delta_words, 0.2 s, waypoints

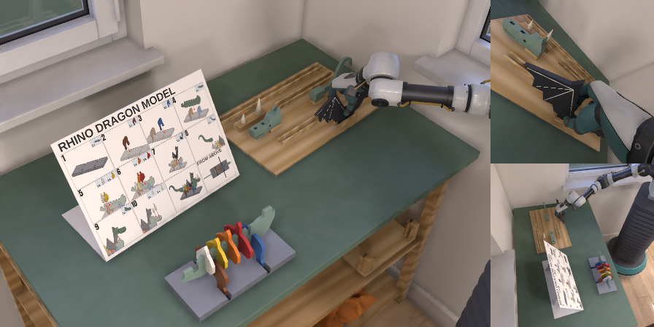R 310 1084 1351, 6 100 6, -68 0 73, 18, tips 15 30 124, 24 63 125, 6 63 125, -10 40 66, -21 39 59. Base. Camera 1152, 2 70 72, 100 -3 0

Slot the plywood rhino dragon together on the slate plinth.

R down 1 tipaway 0 close 10t500505500i500495500m500495500r500499500l500500500
